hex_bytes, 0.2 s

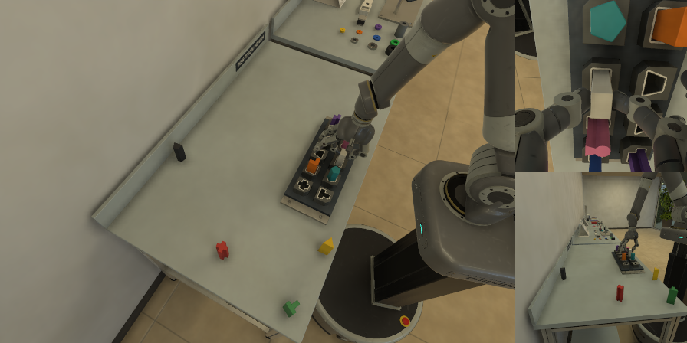R 334 818 588, 0 100 1, -89 -1 46, 16, tips 0 -21 175, 30 94 176, 0 19 177, -30 95 176. Base. Camera 927, 3 85 52, 100 -3 0

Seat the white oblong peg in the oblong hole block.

8027FF84A800800800FDA800800800800800800800800800800800800800800800
